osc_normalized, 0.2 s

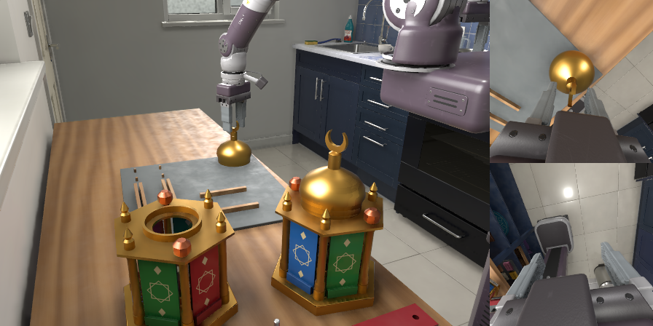R 330 -248 328, 0 0 -100, 0 -100 0, 94. L 549 347 121, 1 0 -100, 49 -87 0, 48. Base. Camera -482 730 464, 85 -35 -39, -38 -93 0

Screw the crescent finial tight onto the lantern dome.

[0.000, 0.000, 0.000, 0.000, 0.000, 0.000, -1.00, -0.002, -0.001, 0.000, 0.001, 0.002, 0.008, 0.84, 0.000, 0.000, 0.000]
